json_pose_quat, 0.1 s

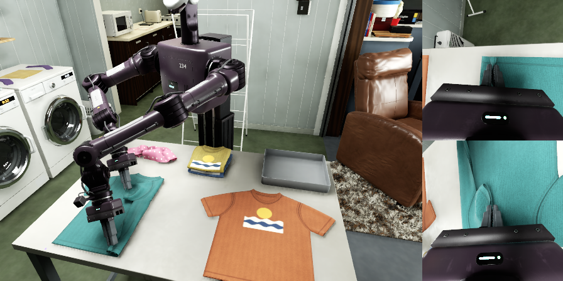R 478 22 824, 28 55 -78, 41 -81 -43, 2. L 666 201 824, 27 55 -79, 41 -81 -43, 4. Base. Camera 909 802 1513, -67 -55 -51, -63 78 -1
{"right": {"position": [0.478, 0.022, 0.824], "rotation": [0.264, -0.930, -0.163, -0.196], "gripper": 0.002}, "left": {"position": [0.666, 0.201, 0.824], "rotation": [0.263, -0.931, -0.163, -0.191], "gripper": 0.004}, "base": [0.000, 0.000, 0.000]}

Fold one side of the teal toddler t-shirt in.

{"right": {"position": [0.478, 0.021, 0.826], "gripper": 0.026}, "left": {"position": [0.666, 0.201, 0.826], "gripper": 0.026}}
